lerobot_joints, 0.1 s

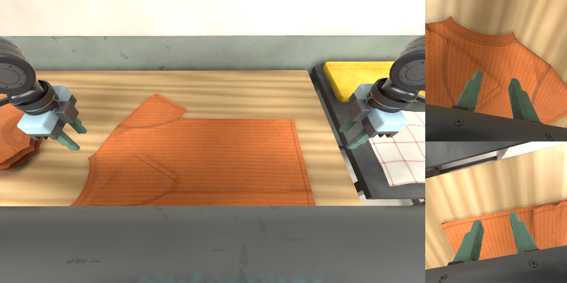R joints 96 67 -81 115 85 -90 -43, 422 -342 163, -1 0 -100, -100 -1 1, 40. L joints 97 67 -82 116 84 -89 -41, 419 338 162, 0 0 -100, 100 0 0, 40. Torso joints 466. Base. Head 0 57. Camera 144 -1 571, 54 0 -84, 0 -100 0
{"right_j1.pos": 95.8, "right_j2.pos": 67.2, "right_j3.pos": -80.6, "right_j4.pos": 115.1, "right_j5.pos": 84.6, "right_j6.pos": -90.4, "right_j7.pos": -42.9, "right_grip.pos": 36, "left_j1.pos": 96.8, "left_j2.pos": 67.5, "left_j3.pos": -82.2, "left_j4.pos": 116.3, "left_j5.pos": 84.4, "left_j6.pos": -89.3, "left_j7.pos": -41.2, "left_grip.pos": 36, "t1.pos": 466.4, "forward.pos": 0.0, "left.pos": 0.0, "turn_left.pos": 0.0, "pan.pos": -0.1, "tilt.pos": 57.2}

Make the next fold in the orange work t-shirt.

{"right_j1.pos": 95.8, "right_j2.pos": 67.3, "right_j3.pos": -80.5, "right_j4.pos": 115.6, "right_j5.pos": 84.7, "right_j6.pos": -90.5, "right_j7.pos": -42.6, "right_grip.pos": 36, "left_j1.pos": 96.8, "left_j2.pos": 67.8, "left_j3.pos": -82.1, "left_j4.pos": 116.7, "left_j5.pos": 84.5, "left_j6.pos": -89.3, "left_j7.pos": -41.1, "left_grip.pos": 36, "t1.pos": 466.4, "forward.pos": 45.6, "left.pos": -17.4, "turn_left.pos": 0.1, "pan.pos": -0.1, "tilt.pos": 57.2}
